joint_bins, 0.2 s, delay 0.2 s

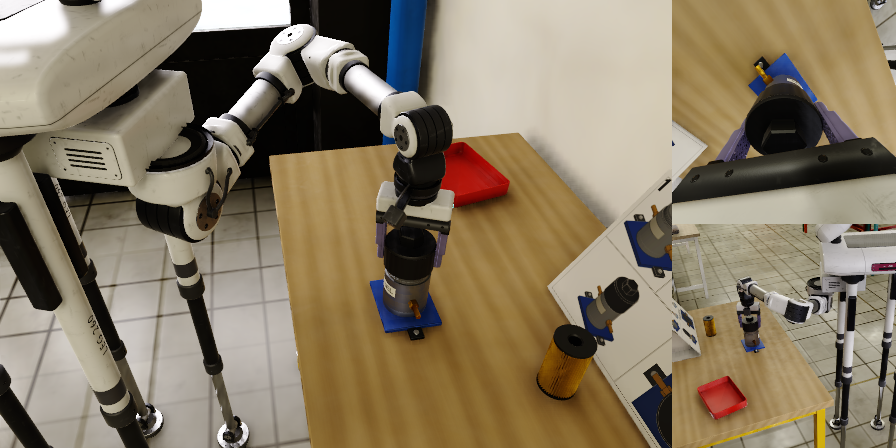R joints -76 109 76 126 67 89 -139, 601 51 961, 0 -1 -100, -100 6 -1, 82. Torso joints 569. Base. Camera 608 -594 1535, -15 76 -63, 98 20 0

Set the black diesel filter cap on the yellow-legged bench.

128 129 126 127 126 129 127 159 128 128 128 128
